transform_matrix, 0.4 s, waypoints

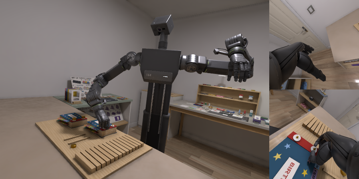R 381 -242 55, -14 -2 -99, 42 91 -8, 8, tips 14 25 90, 15 54 91, 5 38 54, -9 36 48, -18 35 44. L 395 361 419, 0 0 -100, -100 0 0, 81, tips 13 10 103, 18 -89 104, 3 -90 105, -11 -90 102, -24 -88 86. Base. Camera 1102 124 400, -96 -27 -12, -29 95 10
right matrix: -0.897 0.417 -0.144 0.381 0.424 0.906 -0.016 -0.242 0.124 -0.076 -0.989 0.055; gripper: 0.008; thumb: 0.014 0.025 0.090; index: 0.015 0.054 0.091; middle: 0.005 0.038 0.054; ring: -0.009 0.036 0.048; little: -0.018 0.035 0.044
left matrix: 0.000 -1.000 -0.002 0.395 -1.000 0.000 -0.001 0.361 0.001 0.002 -1.000 0.419; gripper: 0.081; thumb: 0.013 0.010 0.103; index: 0.018 -0.089 0.104; middle: 0.003 -0.090 0.105; ring: -0.011 -0.090 0.102; little: -0.024 -0.088 0.086
base: 0.000 0.000 0.000

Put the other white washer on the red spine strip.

right matrix: -0.897 0.417 -0.144 0.381 0.423 0.906 -0.017 -0.242 0.124 -0.076 -0.989 0.055; gripper: 0.011; thumb: 0.014 0.023 0.090; index: 0.015 0.056 0.091; little: -0.018 0.034 0.045
left matrix: 0.000 -1.000 -0.002 0.395 -1.000 0.000 0.000 0.361 0.000 0.002 -1.000 0.419
